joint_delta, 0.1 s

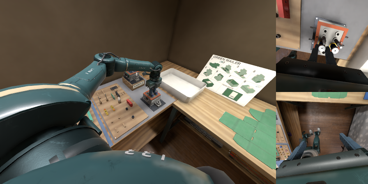R joints -13 131 40 98 -46 102 -148, 367 -310 493, 0 0 -100, 0 -100 0, 110. L joints 85 38 -102 66 -87 75 103, 570 284 108, 0 0 -100, 97 -26 0, 23. Torso joints 475. Base. Head 38 42. Camera 95 51 580, 58 46 -67, 62 -79 0

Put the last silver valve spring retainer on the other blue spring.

R498502500498500500500500 L495498500495500496530494 B500500500 E499500
